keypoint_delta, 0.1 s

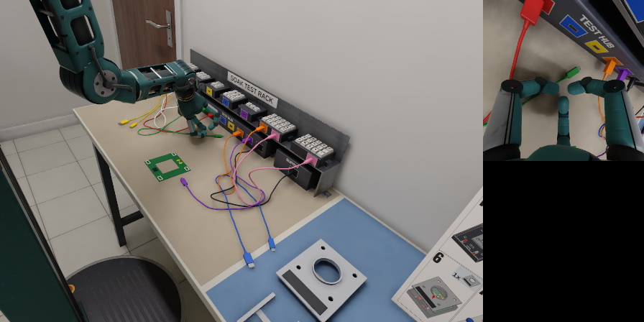R -66 529 855, 48 88 7, 56 -24 -79, 17, tips 0 -16 137, 14 8 136, -15 9 136. Base. Camera 554, 6 60 80, 100 -9 0

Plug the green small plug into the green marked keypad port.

R519509512504500495503497484t500500500i500500500m500500500 B500500500
